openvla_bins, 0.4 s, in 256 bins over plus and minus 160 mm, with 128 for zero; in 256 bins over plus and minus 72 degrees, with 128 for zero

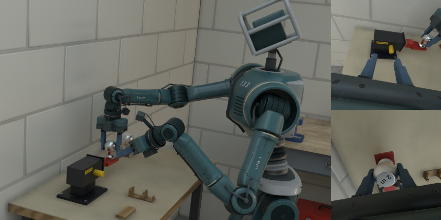R -211 146 1895, -8 97 23, 95 15 -29, 50. L -134 140 1614, -75 38 53, 51 -17 84, 40. Base. Camera 733, 9 -97 -24

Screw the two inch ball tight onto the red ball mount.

128 128 128 132 78 116 151 128 128 128 128 128 128 92 128 128 128
